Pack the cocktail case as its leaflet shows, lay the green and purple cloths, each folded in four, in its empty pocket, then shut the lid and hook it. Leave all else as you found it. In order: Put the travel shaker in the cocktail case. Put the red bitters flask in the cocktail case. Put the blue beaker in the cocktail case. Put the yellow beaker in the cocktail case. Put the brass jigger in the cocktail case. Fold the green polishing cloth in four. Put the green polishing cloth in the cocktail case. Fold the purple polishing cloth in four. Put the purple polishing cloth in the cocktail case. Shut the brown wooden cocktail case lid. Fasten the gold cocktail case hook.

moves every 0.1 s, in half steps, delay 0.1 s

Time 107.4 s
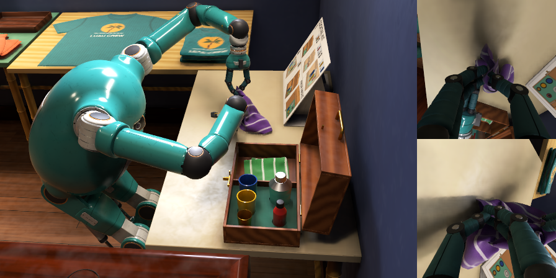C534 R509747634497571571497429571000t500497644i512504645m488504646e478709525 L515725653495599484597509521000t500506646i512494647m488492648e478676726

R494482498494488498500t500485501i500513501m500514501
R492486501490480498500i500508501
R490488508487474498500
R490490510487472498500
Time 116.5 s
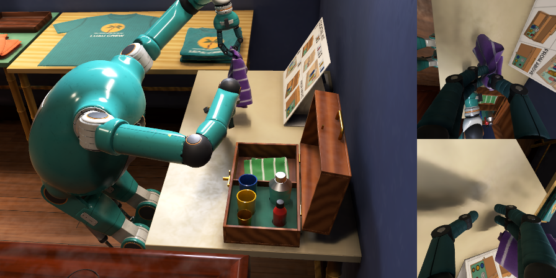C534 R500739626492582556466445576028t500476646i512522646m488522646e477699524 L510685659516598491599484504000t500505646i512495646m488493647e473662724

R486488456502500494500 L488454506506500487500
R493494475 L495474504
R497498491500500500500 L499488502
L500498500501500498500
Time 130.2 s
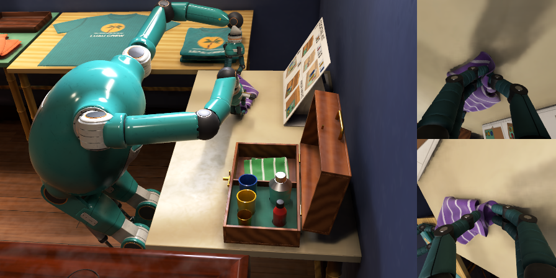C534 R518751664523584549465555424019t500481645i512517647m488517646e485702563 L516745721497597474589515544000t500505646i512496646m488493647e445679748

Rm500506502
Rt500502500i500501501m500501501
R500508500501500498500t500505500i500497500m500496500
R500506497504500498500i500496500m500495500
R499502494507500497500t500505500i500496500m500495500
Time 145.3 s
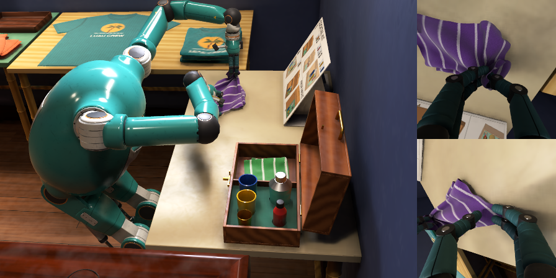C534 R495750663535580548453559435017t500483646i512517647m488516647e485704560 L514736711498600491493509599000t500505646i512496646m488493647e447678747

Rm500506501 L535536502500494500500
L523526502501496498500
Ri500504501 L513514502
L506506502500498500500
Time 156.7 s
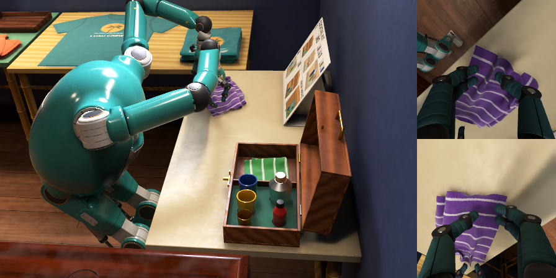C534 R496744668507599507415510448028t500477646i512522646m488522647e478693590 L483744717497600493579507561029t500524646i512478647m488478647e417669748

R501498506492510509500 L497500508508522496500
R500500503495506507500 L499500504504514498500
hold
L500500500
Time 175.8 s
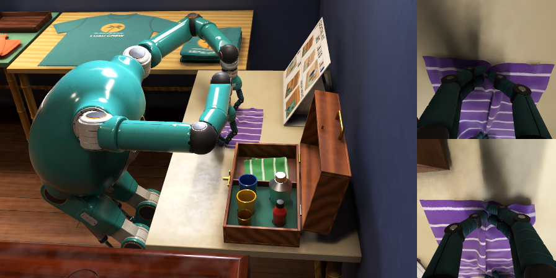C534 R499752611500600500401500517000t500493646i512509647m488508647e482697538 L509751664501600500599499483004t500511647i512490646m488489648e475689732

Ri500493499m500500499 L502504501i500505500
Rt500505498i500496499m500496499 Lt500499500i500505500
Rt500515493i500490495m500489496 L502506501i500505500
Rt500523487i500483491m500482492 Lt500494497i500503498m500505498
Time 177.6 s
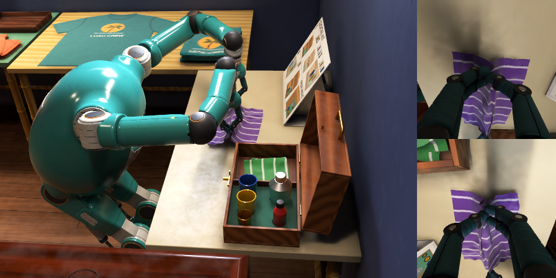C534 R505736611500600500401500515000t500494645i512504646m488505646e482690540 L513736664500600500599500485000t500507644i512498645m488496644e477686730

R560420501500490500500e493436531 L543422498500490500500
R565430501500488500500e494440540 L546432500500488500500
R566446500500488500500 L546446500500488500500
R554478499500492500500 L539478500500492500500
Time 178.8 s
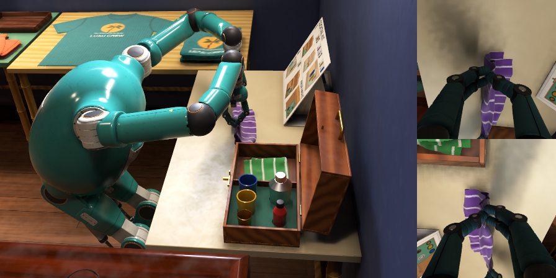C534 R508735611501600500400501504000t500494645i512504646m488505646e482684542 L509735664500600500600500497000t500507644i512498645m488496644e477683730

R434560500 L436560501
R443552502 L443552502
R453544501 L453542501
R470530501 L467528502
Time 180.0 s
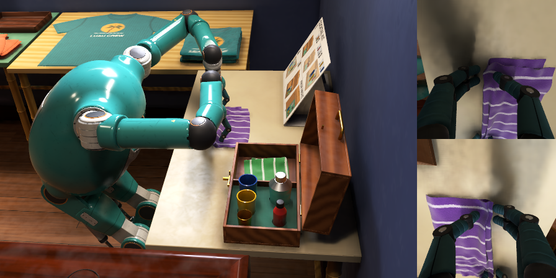C534 R491750612500600500400500504024t500479645i512520647m488520646e482693537 L492750665500600500600500497024t500521645i512480646m488480646e470686736

R499498502t500496500i500505500m500505500 L500498500t500504500i500496500m500496500
R497488500500502500500t500489500i500511500m500511500 L503488500500504500500t500511500i500490500m500490500
R494474501500504500500t500490500 L506474499500506500500t500510500i500490500m500490500
R492460501500512500500 L514460498500512500500
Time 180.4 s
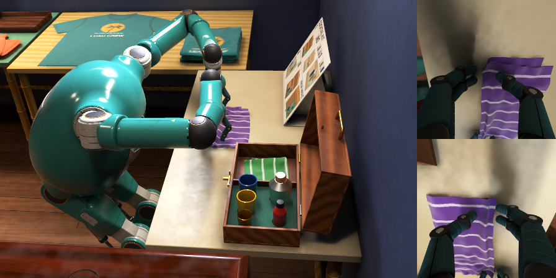C534 R491749612500600500400500505038t500472646i512527647m488527646e482692537 L493748665500600500600500495038t500528646i512474647m488474647e470686736

R489456505500518500500 L521454495500518500500
R489466509500526500500 L530464489499526502500
R490480515503530500500 L539480486497530500500
R492490519503534500500 L544492482498534499500e527500475
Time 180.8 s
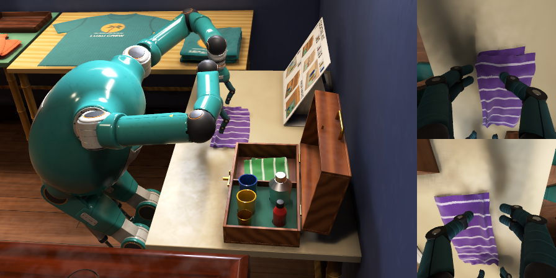C534 R489741613500600500402500520046t500468646i512531647m488531646e482687538 L498740663499600500598501480046t500532646i512469647m488469647e472685734

R493496520502534501500 L542496478500534500500
R497498522502534501500 L540498477499536502500
R498498523501536498500 L539498476497536500500
R500498524501536498500 L536498476498534499500
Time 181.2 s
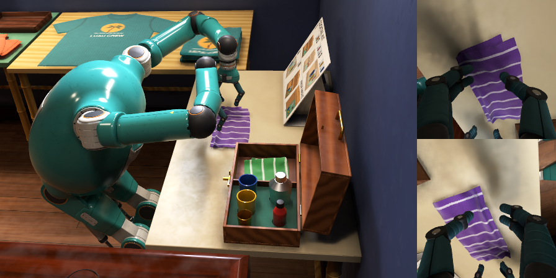C534 R488740618500600501410500544046t500468646i512531647m488531646e482686542 L507739658498600499589501455046t500532646i512469647m488469647e478686729

R503496524503534500500 L532498476498534499500
R504496525503534500500 L530498475497536500500
R506498526501534498500 L530498475499536502500
R507500525501536498500 L524500476500534500500
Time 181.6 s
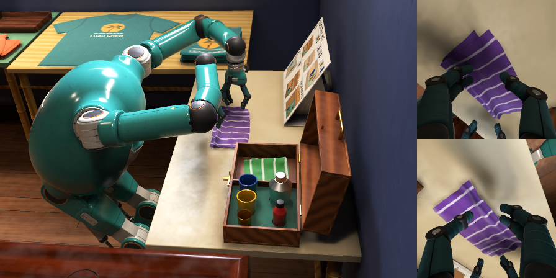C534 R488739623502600502425500566046t500468646i512531647m488531646e483684546 L514739653497600498575500434046t500532646i512469647m488469647e484688723

R506502523501536498500e500488522 L519502477500534500500
R504504522501534498500 L516504477499534502500
R503504524504534498500 L513504478499534502500
R504504522504536498500 L510504478499536502500
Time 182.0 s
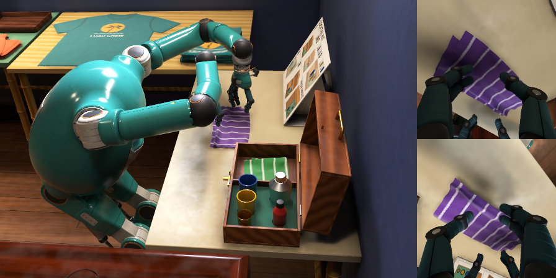C534 R489739628503600502442500582046t500468646i512531647m488531646e483683552 L517739648496600498558501418046t500532646i512469647m488469647e488690717

R507504522501534498500 L509504477497536500500
R510504521501534498500 L506506477500534500500
R510504521501536498500 L505506479500534500500
R509506518501534498500e497488525 L504504481499534502500
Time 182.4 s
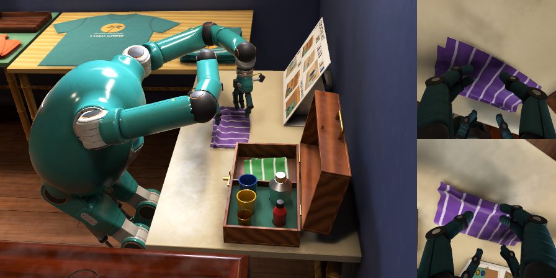C534 R491740633505600502469500595046t500468646i512531647m488531646e483682556 L519740643495600499531501405046t500532646i512469647m488469647e492691712

R508506520500532500500e484438530 L503504482499534502500e510498482
R506504519500528500500e460378543 L501504484499532502500
R509502516501528498500e446368550 L499502487500528500500
R512500511501524498500e452408545 L498502489500522500500
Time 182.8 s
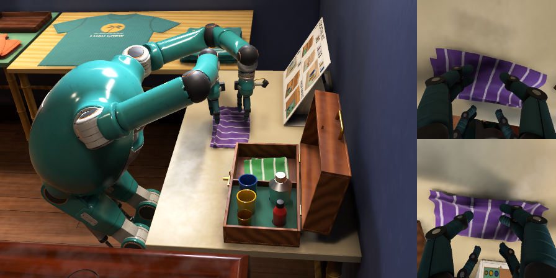C534 R493742637506600500491501600046t500468646i512531647m488531646e479669563 L520741639493600499507500400046t500532646i512469647m488469647e494692708

R510500507501518498500e466448535 L500504490500516500500
R507500505500510500500e479472520 L502502494500510500500
R502500501500504500500e492488509
hold
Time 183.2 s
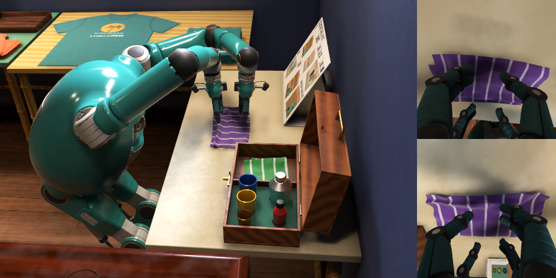C534 R495742638507600499503500600046t500468646i512531647m488531646e472655571 L520742637493600500497500400046t500532646i512469647m488469647e495692706

hold
hold
R500506500 L498504499
R498516499500502500500 L492512497499502502500
R496528499501504498500 L487520494500506503500
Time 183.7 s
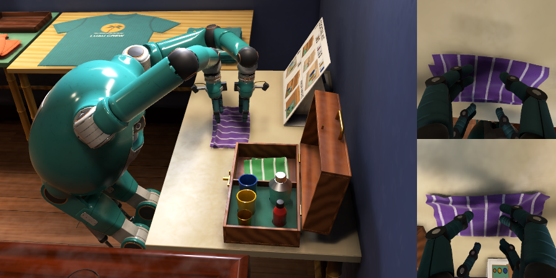C534 R495742638507600500503500600046t500468646i512531647m488531646e471655572 L520742637494600500497500400046t500532646i512469647m488469647e495692706

R494538501501506498500 L484524489500508503500
R496540499501508498500 L482520487500506503500
R496534499 L487514491500504503500
R498522499500504500500 L492510494
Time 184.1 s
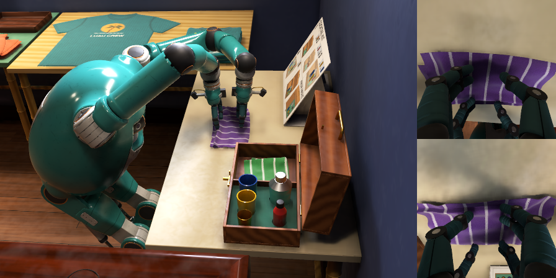C534 R494750638508600500508500600046t500468646i512531647m488531646e468652577 L516746635491600501492500400046t500532646i512469647m488469647e495695705

R500512500 L497508498500502500500
R500508500498500499500 L498506499
R501506498 L500504500
R500506497 L500504500
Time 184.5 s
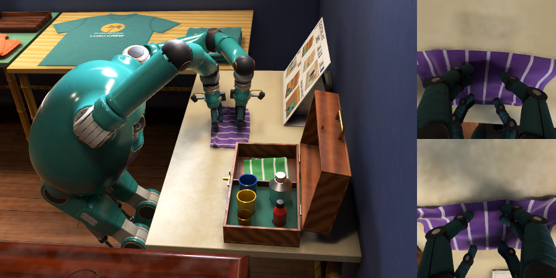C534 R494752638508600500509499600046t500467646i512531646m488531646e467651580 L515748635491600501491500400046t500532646i512469647m488469647e495695705

Rt500501500
hold
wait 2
L502502501
R501504498 L502504501
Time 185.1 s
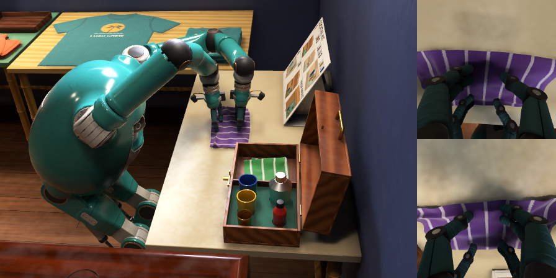C534 R494752638509600500509499600046t500468646i512531646m488531646e467651580 L515748635491600501491500400046t500532646i512469647m488469647e495696705

Ri500500501 L500504500
hold
L500504500
hold
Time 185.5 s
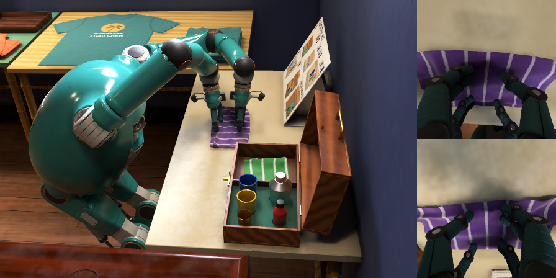C534 R494752638509600500509499600046t500468646i512531646m488531646e467651580 L515749635491600501491500400046t500532646i512469647m488469647e495696705

L500504500
Rt500505500i500495500m500495500 Lt500495500i500505500m500505500
R500506497
Rt500505500m500495500 Lt500495500i500505500m500505500
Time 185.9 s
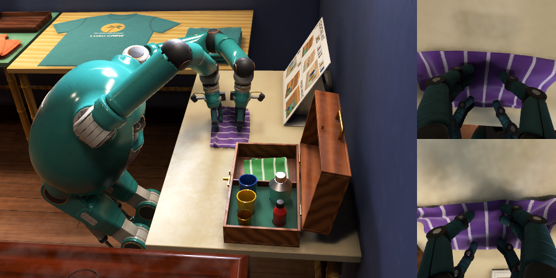C534 R494752638509600500509499600042t500470646i512530646m488529646e467651580 L515750635491600501491500400042t500530646i512471647m488471647e495696705

Rt500505500i500495500m500495500 Lt500495500i500505500m500505500
Rt500505500m500495500 Lt500495500i500505500m500505500
Rt500505500i500496500m500495500 Lt500495500i500505500m500505500
R500504500t500505500i500496500m500495500 Lt500495500i500505500m500505500
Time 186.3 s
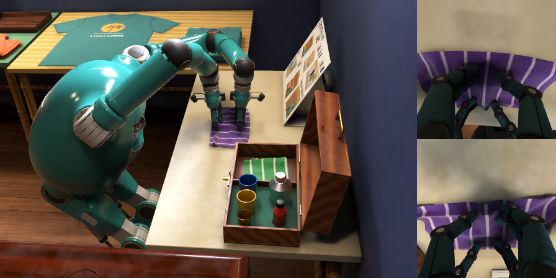C534 R494752638509600500509499600032t500476646i512526646m488523646e467651580 L515750635491600501491500400030t500524646i512477646m488477647e495696705

Rt500505500i500496500m500495500 Lt500495500i500505500m500505500
Rt500505500i500496500m500495500 Lt500495500i500505500m500505500
R501506498500500500500t500505500i500496501m500495500 Lt500495500i500505500m500505500
Rt500505500i500496501m500495500 Lt500495500i500505500m500505500
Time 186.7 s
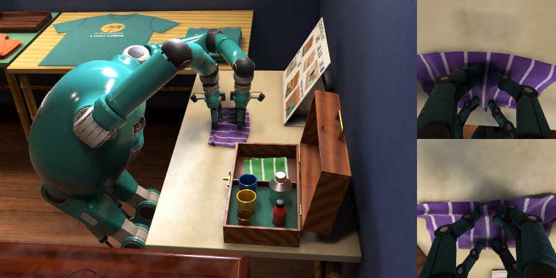C534 R494752638509600499509500600023t500481646i512523646m488518646e467651580 L515750635491600501491500400019t500518646i512482647m488482647e495696705

Rt500505500i500496500m500495500 Lt500495500i500505500m500505500
R500504497t500505500i500495500m500495500 Lt500495500i500505500m500505500
Rt500505500m500495500 Lt500495500i500505500m500505500
Rt500505500i500496500m500495500 L500502500t500495500i500505500m500506500
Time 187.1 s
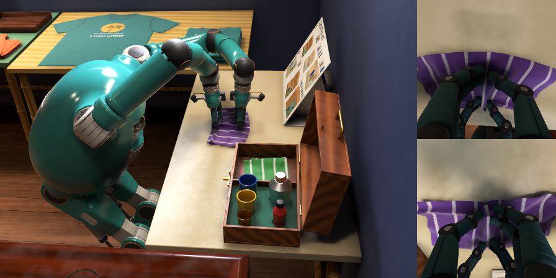C534 R494752638509600500509499600010t500487645i512518646m488512647e467651580 L515750635491600501491500400006t500512646i512489647m488489647e495696705

R500506500t500505500i500496500m500495500 L500504500t500495500i500505500m500506500
Rt500505500i500496501m500495500 L500504500t500495500i500505500m500506500
Rt500505500i500496501m500494500 L500504500t500495500i500505500m500506500
Rt500501500i500496500m500493499 L500504500t500495500i500505500m500506500
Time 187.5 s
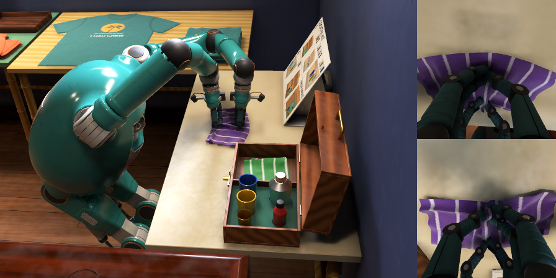C534 R494752638509600500509499600003t500492646i512514646m488508647e467651580 L515750635491600501491500400000t500506646i512494647m488494647e495697705

R500506497i500495500m500492499 L500504500t500498499i500502499m500502499
R500506497t500500499i500494500m500497498 Lt500488494i500509496m500510495
Ri500494500 L500506500t500479488i500516492m500517491
Ri500494499 Lt500475484i500520489m500521488
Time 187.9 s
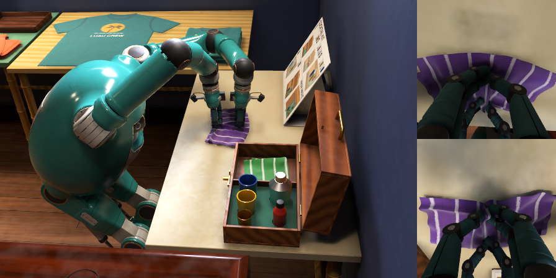C534 R494752638509600500509499600001t500490646i512510647m488507648e467651580 L515751635491600501491500400000t500502645i512498646m488498647e495697705

Rt500506497i500496498m500494497 Li500517491
Rt500515493i500490495m500486494
R500504497t500523487i500483491m500480490 L500504500t500479486
Rt500525486i500481491m500478489
R500504500
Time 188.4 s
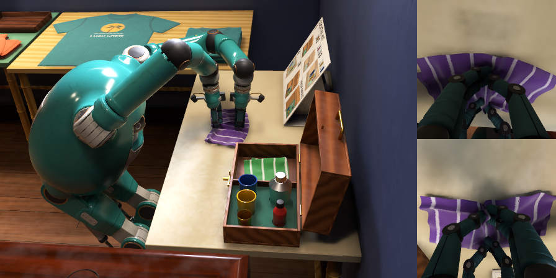C534 R494752638509600500509499600000t500493645i512508646m488506647e467651580 L515751635491600501491500400000t500500644i512501645m488499646e495697705

R500506500
hold
L502506501
hold
hold
L501504498
hold
hold
L502504501
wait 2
Re494496508 L500494500
L502490501t500479487i500515492m500518490
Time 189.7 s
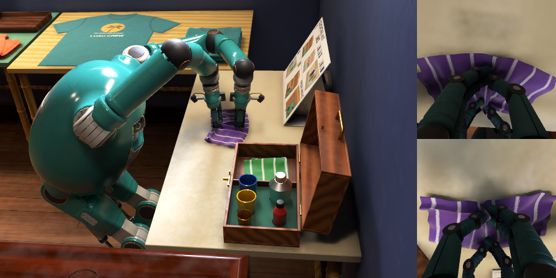C534 R494752638509600500509499600000t500493645i512507646m488506647e467651580 L515751635491600501491500400000t500500644i512501645m488499646e495697705

L502488501t500491493i500504496m500507495
L500492500t500514500i500484501m500488499
L501496498t500530502i500470502m500473501
Lm500477501
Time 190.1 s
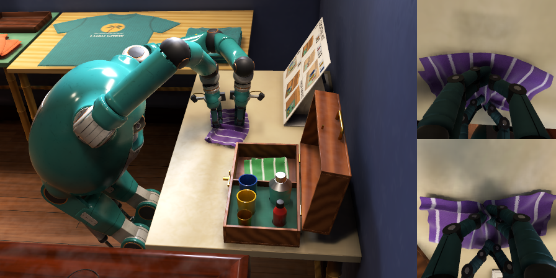C534 R494752638509600500509499600000t500493645i512507646m488506647e466650581 L515749635491600501491500400000t500501643i512499644m488497645e495696705

Lt500521502i500480502m500480501
L500500500t500509500i500491500
hold
hold
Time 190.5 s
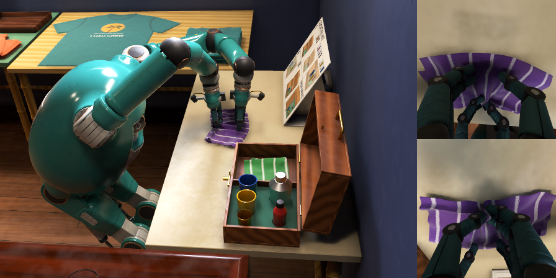C534 R494752638509600500509499600000t500493645i512507646m488506647e466650581 L515749635491600501491500400043t500531646i512471647m488471647e495696705

hold
L501508498
L500514497
L500514497
